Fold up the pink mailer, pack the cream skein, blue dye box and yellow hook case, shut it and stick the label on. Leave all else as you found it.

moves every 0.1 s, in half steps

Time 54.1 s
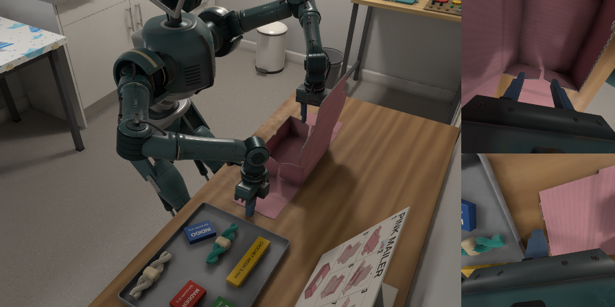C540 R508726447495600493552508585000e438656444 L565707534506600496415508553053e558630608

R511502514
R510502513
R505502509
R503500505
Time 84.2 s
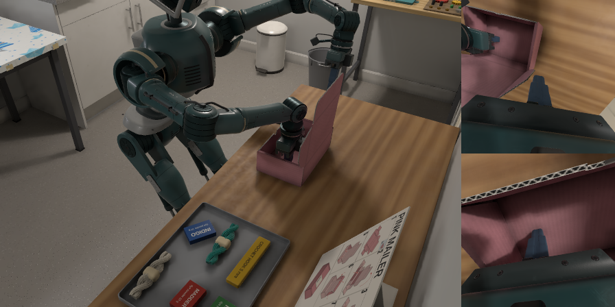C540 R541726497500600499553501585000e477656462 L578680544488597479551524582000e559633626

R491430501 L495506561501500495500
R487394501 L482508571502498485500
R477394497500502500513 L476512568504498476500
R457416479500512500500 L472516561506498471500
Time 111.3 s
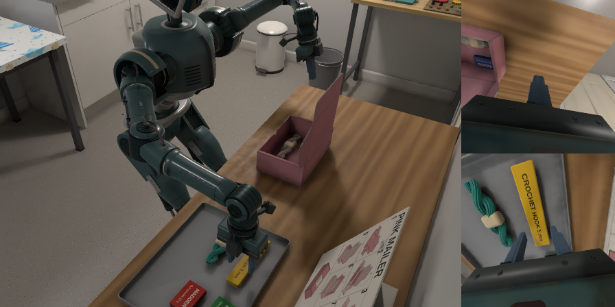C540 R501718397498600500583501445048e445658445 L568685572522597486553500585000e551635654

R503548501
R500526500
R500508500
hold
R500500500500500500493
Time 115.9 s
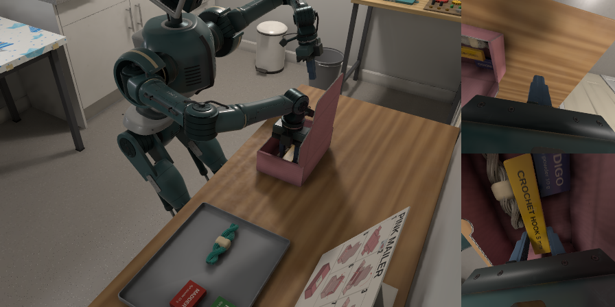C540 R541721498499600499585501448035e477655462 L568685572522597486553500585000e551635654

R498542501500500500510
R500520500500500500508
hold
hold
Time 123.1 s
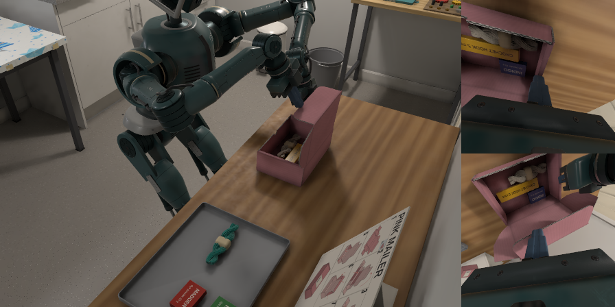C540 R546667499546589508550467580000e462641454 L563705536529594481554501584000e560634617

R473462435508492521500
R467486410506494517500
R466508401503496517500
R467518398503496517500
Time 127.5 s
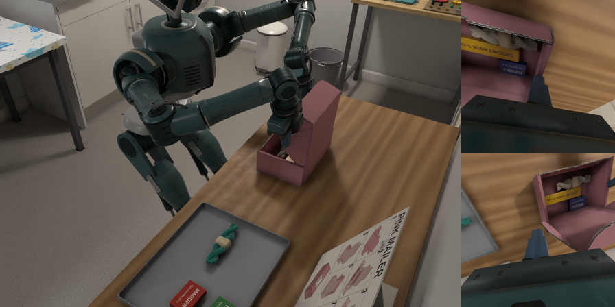C540 R533681469512597520552477583000e456649449 L563705536529594481553501584000e560634617

R500504496500502500500 L502516503501498502510
R488512479499514505500e483494494 L505484509502488508507
R477520462495528510512 L510452520505476513540
R485518463493534511500 L522434540504472514538
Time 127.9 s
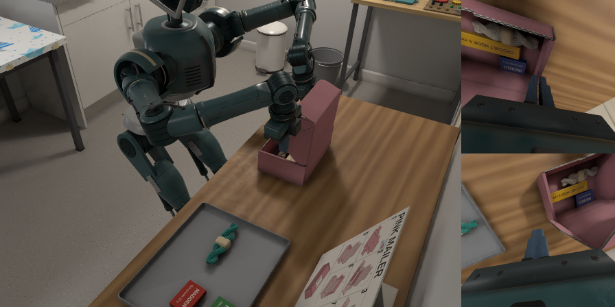C540 R531683464510598517561480577003e453648448 L564701537526595485546501589009e559632619

R501514474493534511536 L534448564504470514540
R529510490493534511500 L547462574505470516535e492492561
R548506502493534511533 L555464568505470516500e492494549
R557504510493534511500 L562462542504472514500e497498518
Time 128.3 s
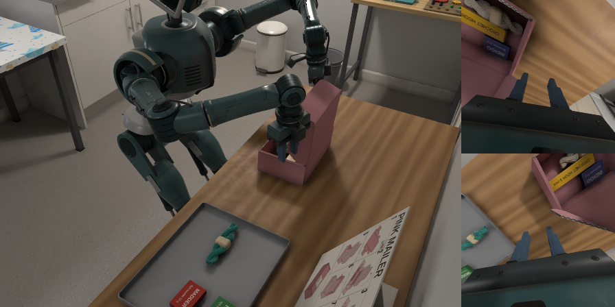C540 R535685461506599510579489560039e460647451 L573691551517598493525503597045e558631630

R558502512493534511500 L571462509504470514500e502496480
R554502519495534510500 L563472469505470516500e506494436
R545502529495534510500 L547484439505470516500e506498405
R536502541493534511500 L531496419505472513500e500504388
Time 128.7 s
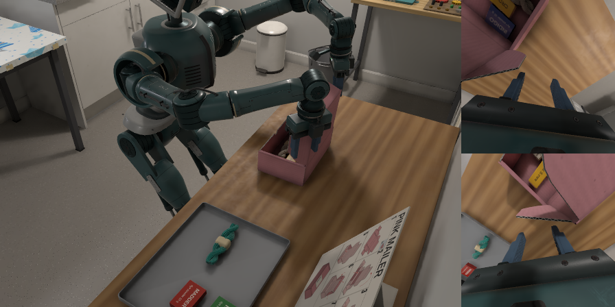C540 R547685465499600505592499538054e474644461 L586684547507600498503501600053e559630619

R528500546492530510500 L516500411505472513500
R515500533496518505500 L489502411504470514500
R504500511498508501500 L465502418503472512500
R500500500500502500500 L471502448501482506500
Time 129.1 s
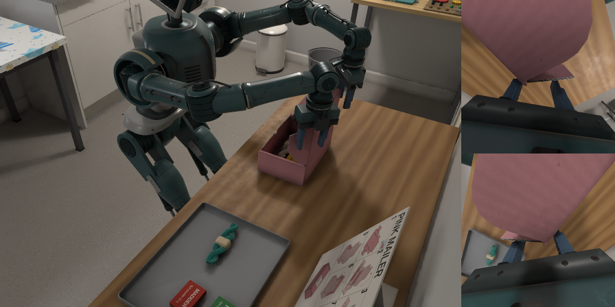C540 R551685472495600502597505524054e480643466 L584684529496600502482497598053e556633596

L489502481
hold
L501500502
hold
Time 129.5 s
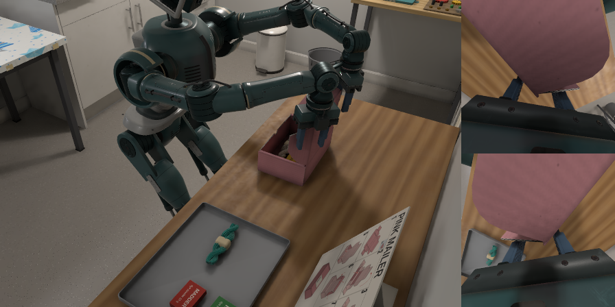C540 R551685472495600502597505524054e480643466 L583685526496600502480497598053e556633594

hold
R498500501
hold
R497500499
hold
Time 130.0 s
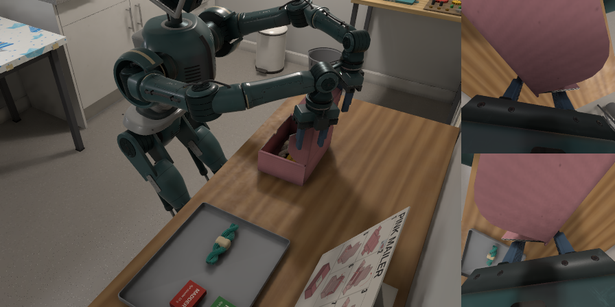C540 R550685472495600502597505524054e479643466 L583685526496600502480497598053e556633594

R500500500
hold
R502510503500498500500 L499508503
R505526509 L500524507501498502500
R505534509501498502500 L499534510
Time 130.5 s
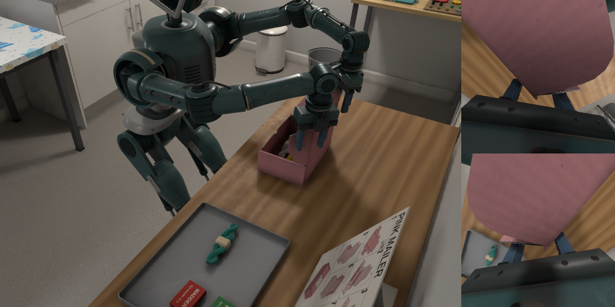C540 R551687473495600502597504525054e480644466 L583687527495600502479497598053e556634595

R503528505501498502500 L499530505500498500500e505504509
R499516505 L494516501
R498508513501500502500 L489510497501500502500
R499506517505500504500 L484508493501500506500
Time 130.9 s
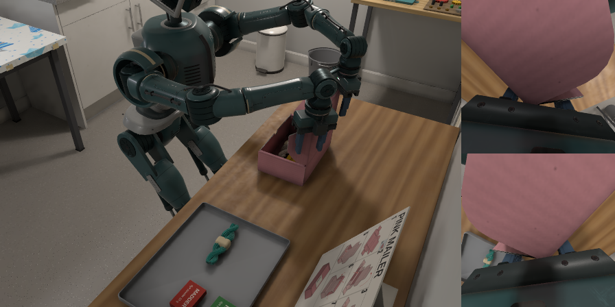C540 R551690474494600503597505526054e480646466 L582690528495600502478497598053e557634597

R501506521506500506500 L481508488503500510500
R502506522507500508500 L480508486504500511500
R504504526510500508500 L479506485504502511500
R508504525511498510500 L481506481504502511500
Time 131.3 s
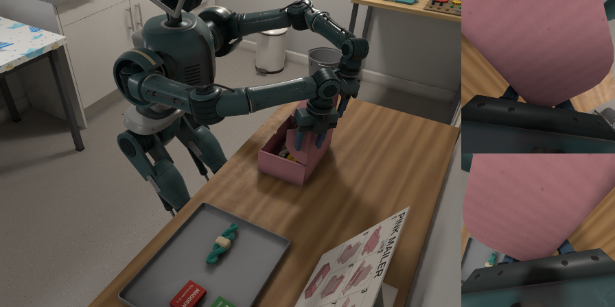C540 R551690478490599508596507526054e482647468 L578690526487599503478494597053e557636594

R510504524511498510500 L482506478504502511500
R510504520507500508500 L486506480503500510500
hold
hold
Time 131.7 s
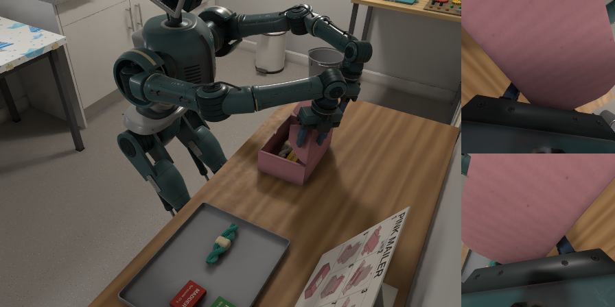C540 R552690481486598513596510527054e486647472 L576690523481598505479491597054e555638589

hold
hold
R493506509493500488500 L489508502493500488500
R485508514485500474500 L481508507485500474500
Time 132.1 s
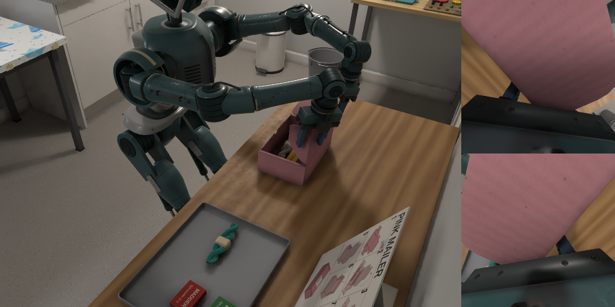C540 R552691482488599511596508526054e484647470 L576690523484599503479493598054e556637591

R481510516480498467500 L477510509480500467500e511466577
R485510514482498466500 L479512508480500467500e505468567
R487512513482500466500 L482512509481500469500e502474557
R486514511482502466500 L482514509480500470500e499478552
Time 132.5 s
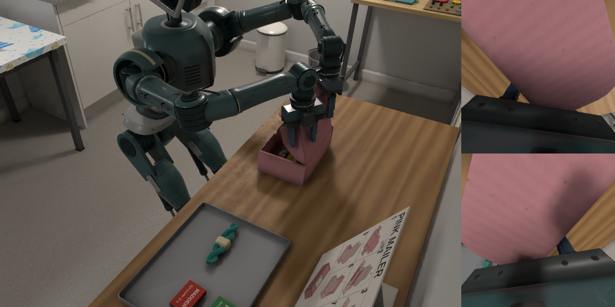C540 R548692485513599497595489528054e472647459 L571691526508599489480512597054e558630606

R486514511482500466500 L484516508479500468500
R487516510481500469500 L484518508480500467500
R489518509481500469500 L485518507481500469500
R489518509482500466500 L485520507480500470500
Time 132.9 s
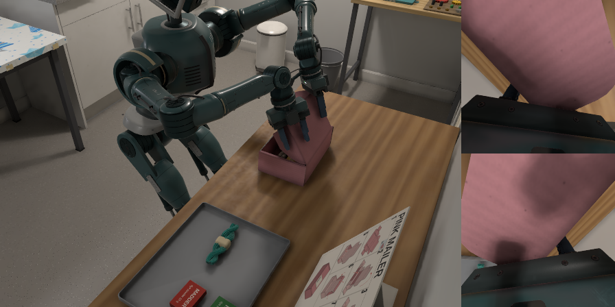C540 R544695487535592483591471531054e464647453 L568694528531592476485530594053e557626614

R489518509482500466500 L487520505479500468500
R489518509483500468500 L490520506480500467500
R491520508483498468500 L490520506481500469500
R492518507484498470500 L490520503481500472500
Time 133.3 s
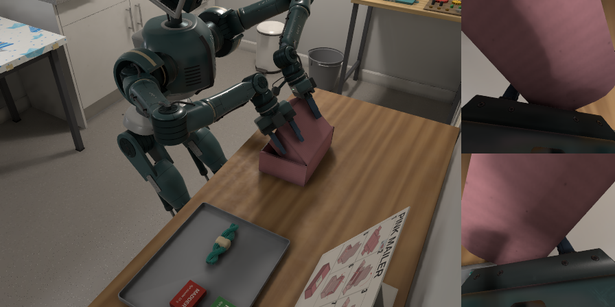C540 R542698488556578472581455537054e459651450 L565697530551578464494545589054e557626616

R496510505490500480500 L493514500487502482500
R499504503
hold
L499502498
L499502498501502502500
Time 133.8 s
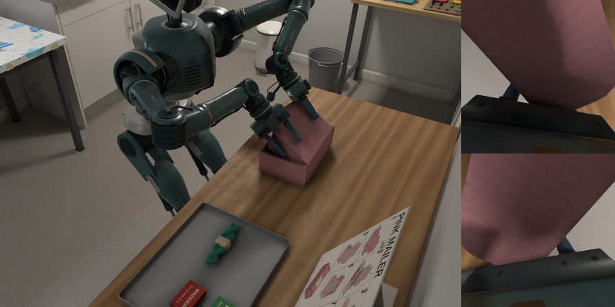C540 R541700489563571468577450539054e458653450 L565699530557571459498551586053e558628616

L501496502508512502500
L502490503516524504500
L505490504520532507500
L507492503520532507514
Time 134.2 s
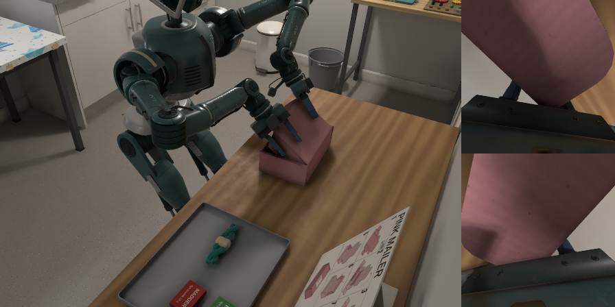C540 R541699489563571468577450539054e458652450 L565698530549577459510542590053e557626620

L508496505520532507500
R500502500500500500497 L509498507520532507526
R500502500500500500496 L510500508520532507500
R500502500500500500509 L510498508519530505523e497494507
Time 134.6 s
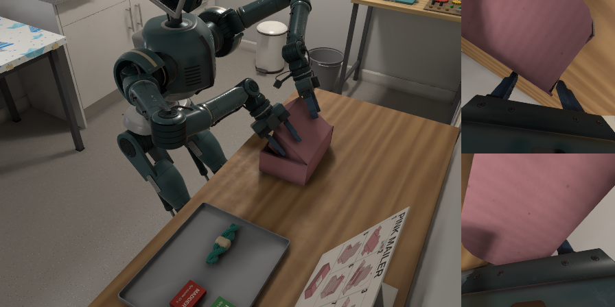C540 R541699489563571468577449539052e458652450 L567697532536585461529530591081e556625624

L511496507521530504500
L510496505522532505520
L512498504520532507500
L514498503520532507500
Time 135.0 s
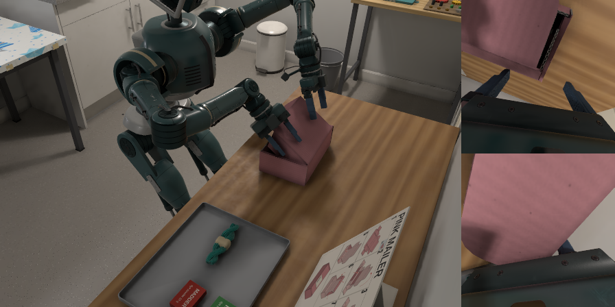C540 R541699489563571468577449539054e458652450 L569696533524591467549518585110e556625624

L511496496522532505500
L508496490519530505500
L504502491511518503500
R500500500 L501510497
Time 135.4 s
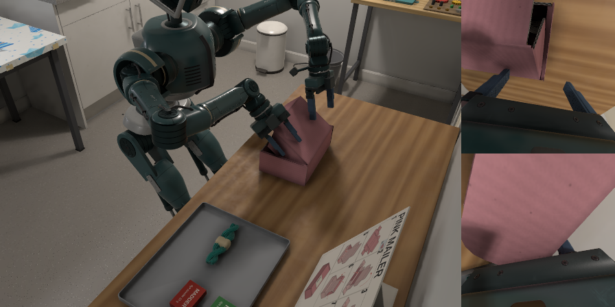C540 R541699489563571468577449539054e458652450 L571696532515596475564510576110e557627619

R492490495 L500508500
R488474491
R488440491
R488416496500498500477
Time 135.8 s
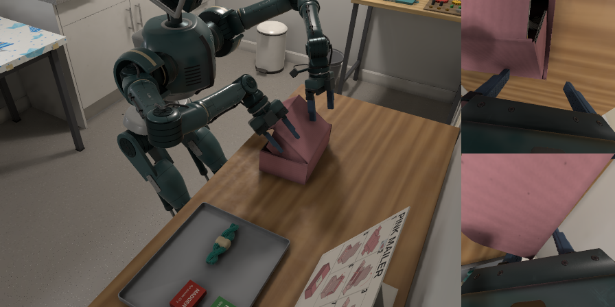C540 R539693488563571468577449539053e455649449 L571697532515596475564510576110e558627619

R486424511500488504500
R480448526502476511460 L498502501502502499500
R476464538503470512465e477470497
R472470543504468514467e480476498
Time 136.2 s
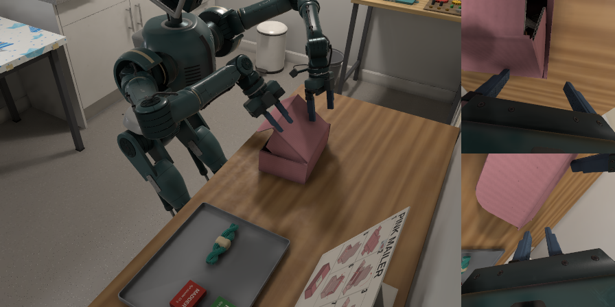C540 R535681492562575478573453549024e451642449 L571697532515596475565510576110e558627619

R474474546504466514500 L500500500
R478480548504466514500
R486492562503468512500
R492502577503468512500
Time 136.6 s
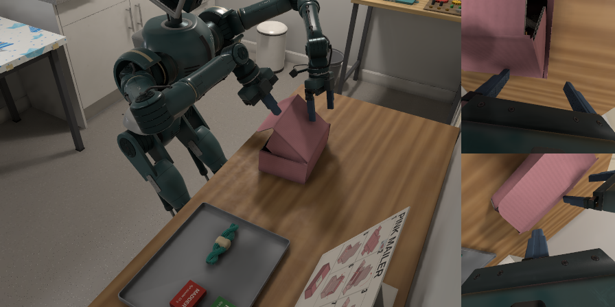C540 R531676503558581495564458565000e451640449 L571697532515596475565510576110e557627619

R499514587504466514500
R502522590504468514500
R507530589503472512500
R510540587503476510500e564504536
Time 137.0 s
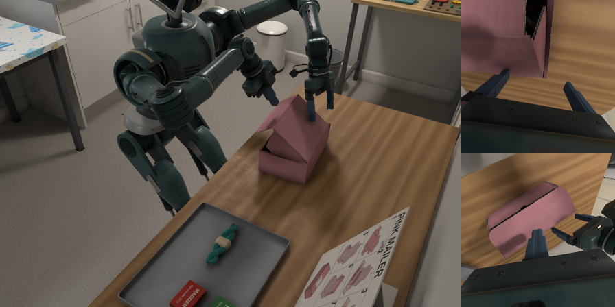C540 R531680522549586509551463577000e463640455 L571697532515596475565510576110e558627619

R515554580501486506500 Le497494499
R518560569
R511542542
hold
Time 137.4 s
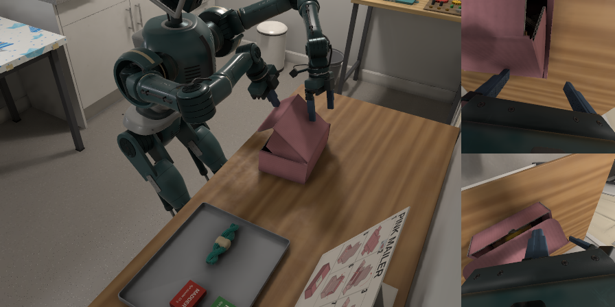C540 R534691536546588512547464580000e475642462 L571697532515596475565510576110e557627619

R500500500
hold
R502502499502498499500 L500502500500498500500
R506514487500494500500 L498502504500494500500
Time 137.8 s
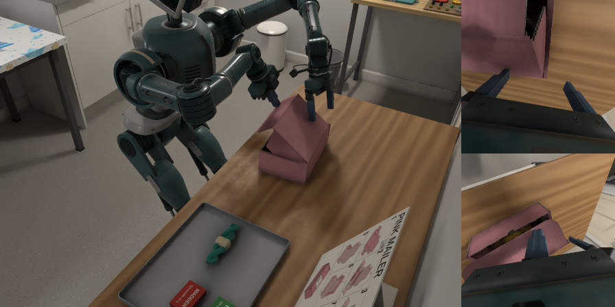C540 R534691536546588513547463580000e475642462 L571697532515596475564510576110e557627619

R512524477500490500500 L496504505500490500500
R517526478 L496506505
R519524484 L497506502
R519524484 L497506502
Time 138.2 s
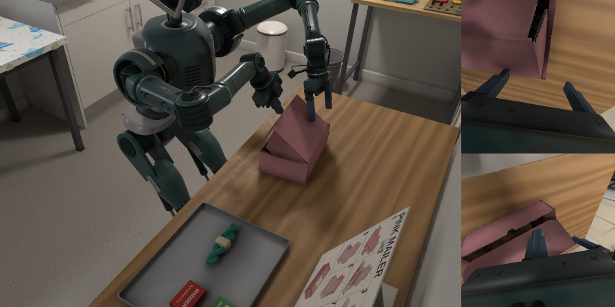C540 R537696532546588515543463582000e473646460 L570697532516595475560510579110e557626619

R518522480 L497506502
R512514486
hold
hold
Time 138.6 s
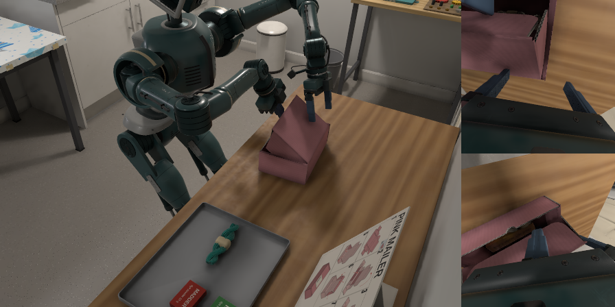C540 R539699530546588515543463582000e473648459 L570697533516595475560511579110e557626619

hold
R499504498499498498500 L497508502503500501500
R495510499499496498500 L495510503503498501500
R492518498 L493512504
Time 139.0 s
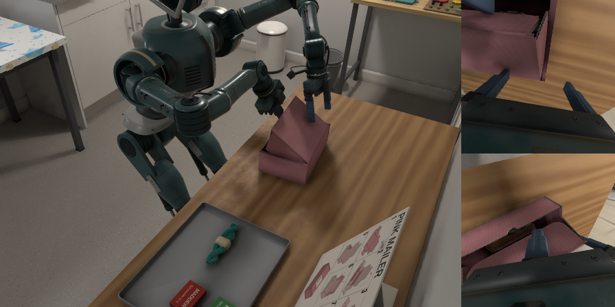C540 R538701530546587516542463583000e472649459 L569698533516595475559511580110e557626619

R493522500 L493514504
R493518500 L493516504
R493510500 L493516504
R493504500 L493516504
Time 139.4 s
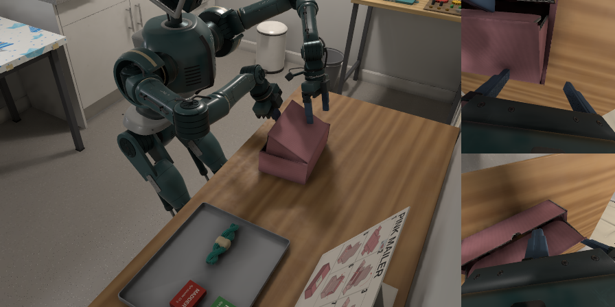C540 R537704530546587516541463583000e472651458 L568700533517595475559511580110e557627619

R492496498 L495514503
R477464481 L495514503
R462432460500502500500 L495516503
R456428435502506499500 L495520503
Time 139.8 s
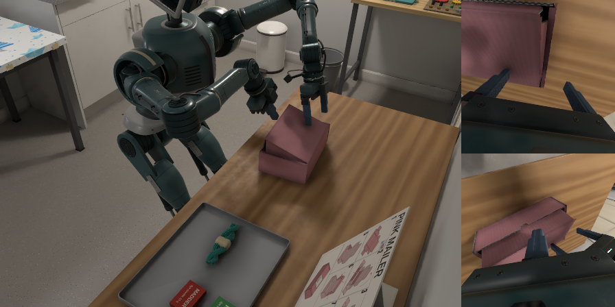C540 R531695524546587516542463583000e466648454 L567702534516595475559511580110e558627619

R458440418503508498500 L495524503
R461450407505510497500 L497526502
R460458403504512495500e388498465 L498528501e501502490
R461470400506518494500 L498524501
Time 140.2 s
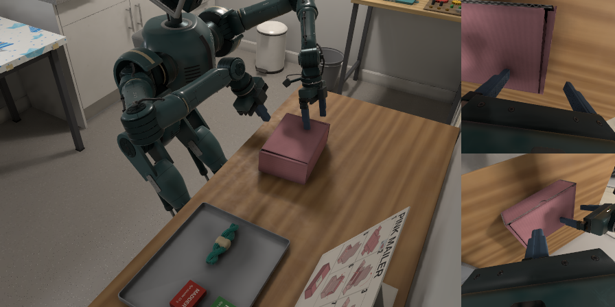C540 R522684504551585514548459577000e444646446 L567707534516596475559511580110e558629619

R462480397509524492500 L500520500
R462492394511526491500 L500516500
R461500393508528490500 L501510502502500499486
R461504393508528490500 L502482503
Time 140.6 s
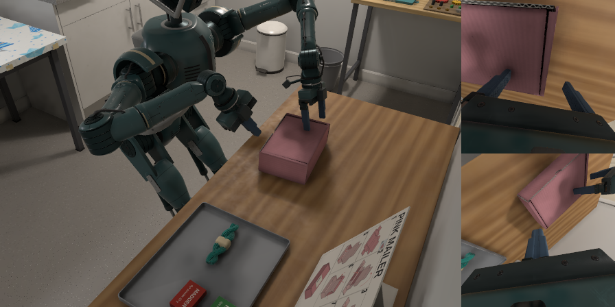C540 R514683482559580509559450563000e419651443 L567707534516595474559512580100e558629619

R461504395510528489500 L506452510506500499460
R461502395510528489500 L510432517503500498460
R460502394508528490500 L514436527502500499460
R461502393508528490500 L511462522500500500460
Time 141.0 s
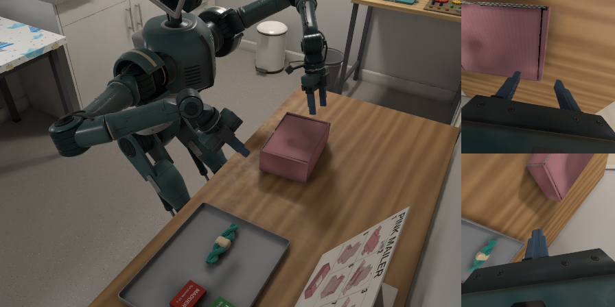C540 R505683460566575502566441547000e398656448 L569695538517596476559510580065e556626624

R460504394510528489500 L505486509500500500460
R458504392511528491500 L500500500500500500460
R460504394511528491535 L499500498500500500460
R460504394510528489500 L500500500500500500460
